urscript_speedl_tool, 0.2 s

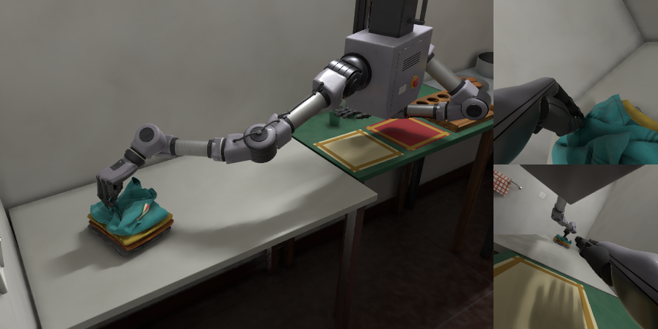R 412 841 1621, -47 80 -38, -76 -58 -29, 29, tips 55 104 74, 30 143 97, 5 154 102, -20 144 98, -44 122 85. L -414 780 1078, -17 95 -27, 80 29 52, 0, tips 16 -37 125, 21 -50 125, 5 -43 123, -12 -43 56, -28 -40 51. Base. Camera 1703, -1 52 85, 100 2 0

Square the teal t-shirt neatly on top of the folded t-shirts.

speedl(in_tool([0.000, 0.000, 0.000, 0.00, 0.00, 0.00]), a=5) # right
rq_move(178) # right
set_thumb([0.000, 0.000, 0.000]) # right
set_index([0.000, 0.000, 0.000]) # right
set_middle([0.000, 0.000, 0.000]) # right
set_ring([0.000, 0.000, 0.000]) # right
set_little([0.000, 0.000, 0.000]) # right
speedl(in_tool([0.006, -0.023, 0.019, 0.07, 0.14, 0.10]), a=5) # left
rq_move(255) # left
set_thumb([0.000, 0.000, 0.000]) # left
set_index([0.000, 0.000, 0.000]) # left
set_middle([0.000, 0.000, 0.000]) # left
set_ring([0.000, 0.000, 0.000]) # left
set_little([0.000, 0.000, 0.000]) # left
set_base([0.000, 0.000, 0.00])
